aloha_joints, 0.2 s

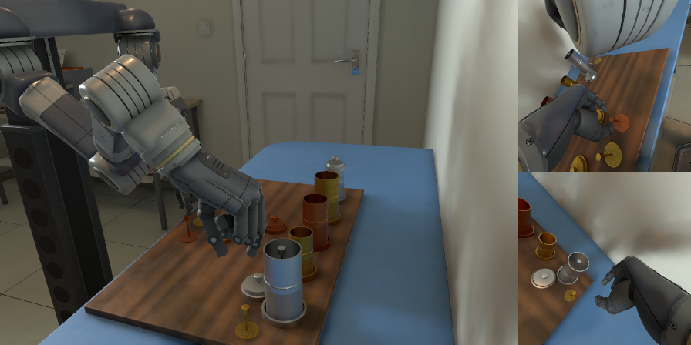R joints 5 61 35 69 -5 -96 -47, 621 -365 184, 0 0 -100, 97 23 0, 13, tips 15 27 125, 15 67 126, 7 43 73, -10 41 65, -22 39 60. L joints -66 25 23 103 -10 -89 -2, 384 -116 94, 0 0 -100, -76 65 0, 13, tips 15 -27 124, 15 -67 125, 7 -43 75, -10 -40 66, -21 -39 60. Torso joints 570. Base. Camera 815 -764 458, -34 87 -36, 94 35 -5
[-1.145, 0.432, 0.403, 1.806, -0.177, -1.551, -0.042, 0.14, 0.015, -0.027, 0.124, 0.015, -0.067, 0.125, 0.007, -0.043, 0.075, -0.010, -0.040, 0.066, -0.021, -0.039, 0.060, 0.094, 1.064, 0.614, 1.201, -0.082, -1.673, -0.827, 0.13, 0.015, 0.027, 0.125, 0.015, 0.067, 0.126, 0.007, 0.043, 0.073, -0.010, 0.041, 0.065, -0.022, 0.039, 0.060, 0.570, 0.000, 0.000, 0.000]

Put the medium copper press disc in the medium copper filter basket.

[-1.144, 0.434, 0.403, 1.807, -0.177, -1.553, -0.043, 0.14, 0.015, -0.027, 0.124, 0.015, -0.067, 0.125, 0.007, -0.043, 0.075, -0.010, -0.040, 0.065, -0.021, -0.039, 0.060, 0.130, 1.030, 0.640, 1.188, -0.057, -1.655, -0.893, 0.14, 0.015, 0.027, 0.125, 0.015, 0.065, 0.126, 0.006, 0.044, 0.074, -0.010, 0.040, 0.066, -0.021, 0.039, 0.059, 0.570, 0.000, 0.000, 0.000]
